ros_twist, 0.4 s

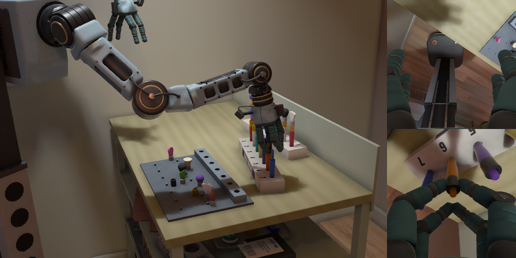R 408 -642 110, 6 -23 -97, 97 23 0, 9, tips 19 -11 130, 19 14 130, -19 6 130, -19 -3 130. L 406 -70 390, 0 0 -100, 0 -100 0, 112, tips 19 66 131, 19 -66 131, -19 -66 131, -19 66 131. Base. Camera -635 -1209 610, 72 60 -35, 62 -78 -5

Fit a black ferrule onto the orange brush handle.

right_twist: {linear: {x: 0.000, y: 0.000, z: 0.000}, angular: {x: 0.00, y: 0.00, z: 0.00}}
right_gripper: {position: 0.025}
right_thumb: {thumb_x: 0.000, thumb_y: -0.053, thumb_z: 0.011}
right_index: {index_x: 0.000, index_y: 0.069, index_z: 0.021}
right_middle: {middle_x: 0.000, middle_y: 0.077, middle_z: 0.024}
right_ring: {ring_x: 0.000, ring_y: -0.084, ring_z: 0.024}
left_twist: {linear: {x: 0.000, y: 0.000, z: 0.000}, angular: {x: 0.00, y: 0.00, z: 0.00}}
left_gripper: {position: 0.112}
left_thumb: {thumb_x: 0.000, thumb_y: 0.000, thumb_z: 0.000}
left_index: {index_x: 0.000, index_y: 0.000, index_z: 0.000}
left_middle: {middle_x: 0.000, middle_y: 0.000, middle_z: 0.000}
left_ring: {ring_x: 0.000, ring_y: 0.000, ring_z: 0.000}
cmd_vel: {linear: {x: 0.000, y: 0.000}, angular: {z: 0.000}}
